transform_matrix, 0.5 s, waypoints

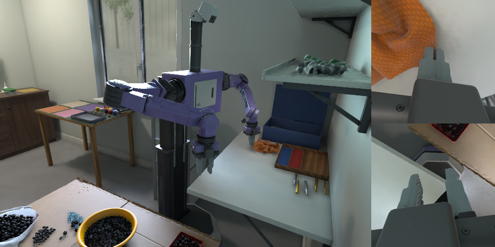R 383 -327 181, 0 1 -100, -55 -84 -1, 33. L 270 345 45, 6 8 -99, -59 -80 -10, 2. Base. Camera 842 -967 651, -62 71 -33, 75 67 2
right matrix: 0.837 -0.547 0.000 0.383 -0.547 -0.837 0.007 -0.327 -0.004 -0.006 -1.000 0.181; gripper: 0.033
left matrix: 0.802 -0.595 0.058 0.270 -0.598 -0.797 0.083 0.345 -0.003 -0.102 -0.995 0.045; gripper: 0.002
base: 0.000 0.000 0.000

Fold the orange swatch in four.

left matrix: 0.811 -0.584 0.037 0.267 -0.585 -0.806 0.090 0.337 -0.023 -0.094 -0.995 0.051; gripper: 0.000
